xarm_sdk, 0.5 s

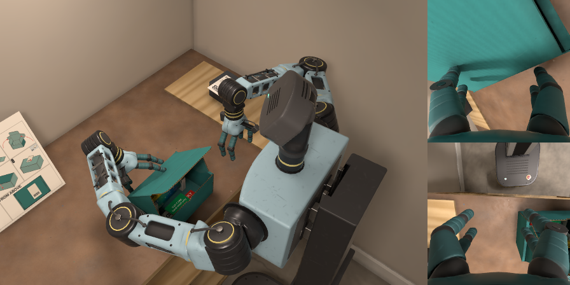R 309 -201 194, -14 0 -99, 5 100 0, 81, tips 19 -48 131, 19 48 131, -19 48 131, -19 -48 131. L 511 34 132, -38 -42 -83, 55 62 -56, 112, tips 18 66 131, 19 -70 129, -19 -66 131, -19 66 131. Base. Camera -171 674 1311, 37 -56 -74, -83 -56 2
right.set_servo_cartesian([309.1, -200.6, 193.8, -179.8, -7.9, 177.1])
right.set_gripper_position(613)
right.move_thumb(18.6, -48.4, 130.7)
right.move_index(18.6, 48.5, 130.9)
right.move_middle(-18.6, 48.4, 130.8)
right.move_ring(-18.6, -48.4, 130.9)
left.set_servo_cartesian([510.9, 34.1, 131.7, -145.6, -0.2, 138.2])
left.set_gripper_position(850)
left.move_thumb(18.4, 66.0, 131.2)
left.move_index(18.6, -70.1, 129.2)
left.move_middle(-18.6, -66.0, 131.1)
left.move_ring(-18.6, 66.2, 131.2)
base.move(0.0, 0.0, 0.0)

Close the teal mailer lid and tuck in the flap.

right.set_servo_cartesian([253.7, -145.0, 175.9, -180.1, -19.8, 178.3])
right.set_gripper_position(617)
right.move_thumb(18.6, -48.7, 130.4)
right.move_index(18.6, 48.9, 130.7)
right.move_middle(-18.6, 48.8, 130.6)
right.move_ring(-18.6, -48.9, 130.7)
left.set_servo_cartesian([501.0, 26.5, 106.8, -165.1, 0.2, 138.3])
left.set_gripper_position(792)
left.move_index(18.6, -61.9, 132.9)
left.move_middle(-18.6, -66.4, 131.2)
left.move_ring(-18.6, 66.1, 131.2)
base.move(0.1, 0.2, 0.0)
